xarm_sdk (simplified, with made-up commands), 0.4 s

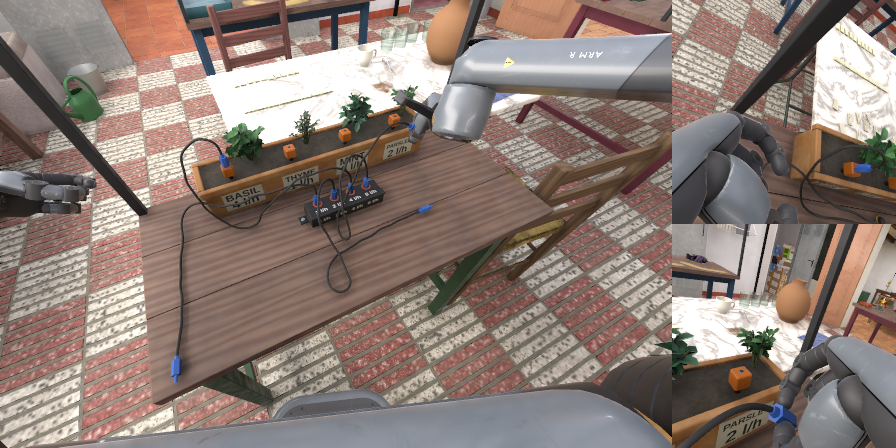R 650 -237 953, 40 20 -89, 79 -57 23, 3, tips 16 31 107, 25 57 109, 6 45 64, -14 43 56. L 467 350 1006, 17 -91 -38, -71 -38 60, 13, tips 17 -26 108, 26 -67 108, 6 -44 75, -13 -40 66. Base. Camera 124 -7 1331, 59 -6 -80, -10 -100 0
right.set_servo_cartesian([649.8, -236.9, 952.8, 165.6, -22.8, 60.1])
right.set_gripper_position(28)
right.move_thumb(16.5, 31.3, 107.3)
right.move_index(24.8, 57.0, 108.9)
right.move_middle(5.6, 44.9, 64.0)
right.move_ring(-13.5, 42.7, 56.4)
left.set_servo_cartesian([466.8, 349.6, 1006.4, 122.1, -45.1, -13.6])
left.set_gripper_position(119)
left.move_thumb(17.3, -25.6, 107.9)
left.move_index(25.8, -67.3, 108.5)
left.move_middle(5.6, -43.8, 75.0)
left.move_ring(-13.1, -39.8, 66.3)
base.move(0.0, 0.0, 0.0)

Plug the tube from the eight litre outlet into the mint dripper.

right.set_servo_cartesian([648.9, -191.6, 962.4, 173.0, -35.5, 45.9])
right.set_gripper_position(0)
right.move_thumb(18.2, 35.2, 105.7)
right.move_index(24.8, 53.0, 106.8)
right.move_middle(5.6, 44.9, 64.1)
right.move_ring(-13.4, 42.4, 56.7)
left.set_servo_cartesian([466.7, 349.7, 1006.4, 122.1, -45.1, -13.6])
left.move_thumb(17.3, -25.6, 107.8)
left.move_index(26.3, -68.0, 108.5)
left.move_middle(5.6, -43.7, 75.2)
left.move_ring(-13.3, -39.7, 66.3)
base.move(-0.1, 0.0, 0.0)
